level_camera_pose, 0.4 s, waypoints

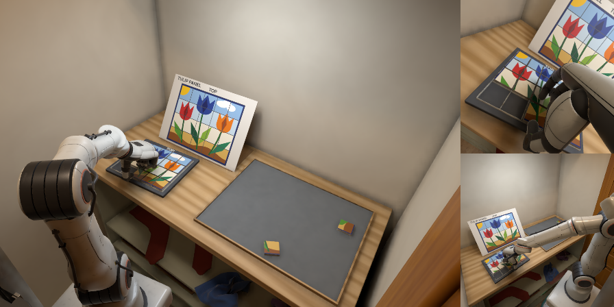R -329 824 899, -10 99 7, 49 -1 87, 33, tips 23 29 157, 23 104 159, 9 62 96, -14 59 83, -31 57 76. Base. Camera 858, 2 62 78, 100 -4 0
R418706475490599507549499587033t500500500i500500500m500500500r500500500l500500500 B500500500

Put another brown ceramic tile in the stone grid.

R430701467490599507549499587030t500501500i500499499m500499509r500498509l501499506
